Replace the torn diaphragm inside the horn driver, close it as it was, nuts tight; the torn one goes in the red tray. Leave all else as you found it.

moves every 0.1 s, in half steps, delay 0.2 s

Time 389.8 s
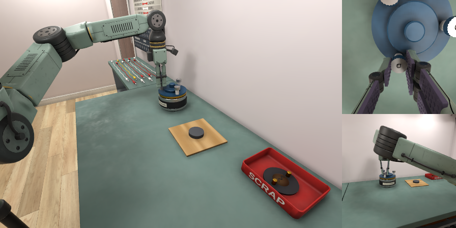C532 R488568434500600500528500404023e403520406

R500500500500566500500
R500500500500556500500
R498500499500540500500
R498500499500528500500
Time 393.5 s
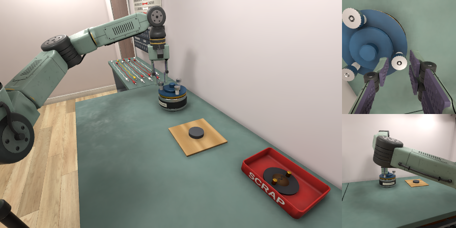C532 R488563434500600500401500483034e405526408

R540488472499414502500
R542498470500406500500
R540498469500404500500
R540502472500404500500
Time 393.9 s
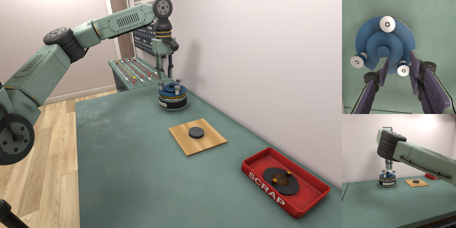C532 R496558428500600499424499435034e411521406

R544504469500402500500
R537516474500416500500
R524530482500440500500
R511540491500466500500
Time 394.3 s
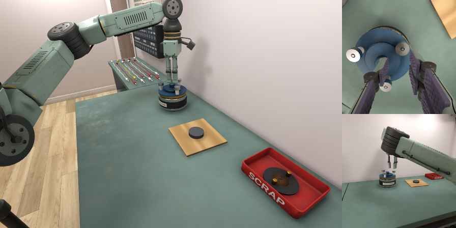C532 R504559422500600499483499402034e417517404

R504540498501486498500
R501530498
R500516500
hold
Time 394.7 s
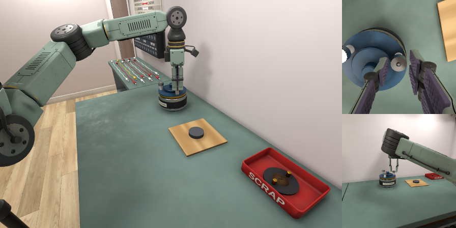C532 R507566420500600500505500400034e419518404

hold
hold
R497498501500500500497
R497500501500500500479
hold
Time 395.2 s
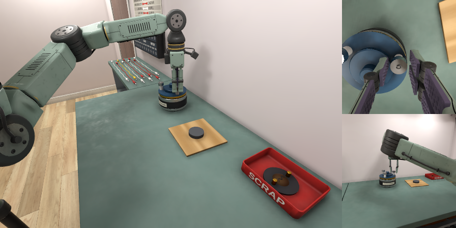C532 R507568420500600500505500400034e418519404

R500500500
hold
R501500498499504502500
R501500498500524500500
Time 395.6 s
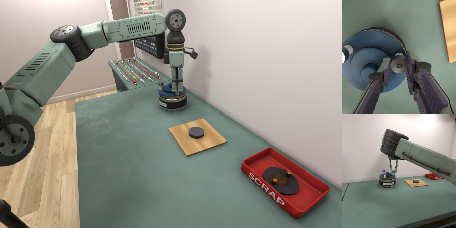C532 R506568421500600500505500400023e418519404

R501500498500548500500
R499500497498560499500
R499500497500564500500
R499500497500564500500
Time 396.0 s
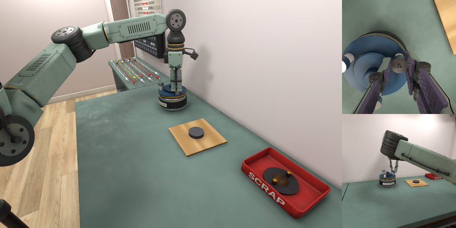C532 R506568421500600500482500402023e418520405

R499500497500564500500
R499500497500564500500
R499500497499562502500
R497500498499550502500
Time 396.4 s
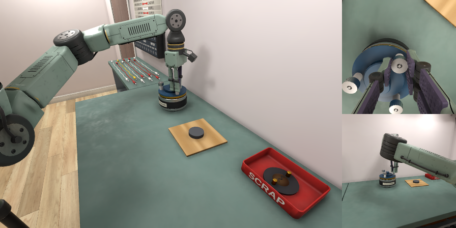C532 R506568421501600500446500416023e418522406

R497500498499532502500
R496500499499524502500
R496500499499522502500
R496500499500522500500
